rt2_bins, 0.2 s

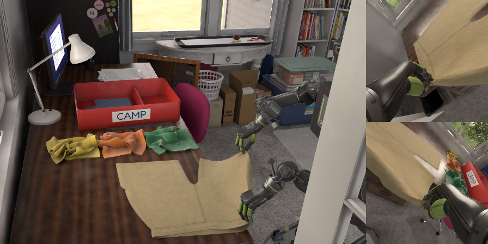R 389 -134 61, 0 1 -100, 100 2 0, 0, tips 16 47 121, 24 58 126, 3 55 125, -12 49 122, -28 51 110. L 493 284 48, 0 0 -100, -100 -1 0, 0, tips 13 -49 121, 27 -53 125, 4 -58 127, -12 -49 122, -28 -51 109. Base. Camera 911 1306 956, -14 -88 -45, -99 13 5

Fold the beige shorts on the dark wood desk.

0 136 126 150 128 128 129 255 128 128 128 128 128 128 128 128 128 128 128 128 128 128 128 131 128 138 128 128 129 255 128 128 128 128 128 128 128 128 128 128 128 128 128 128 128 128 128 128
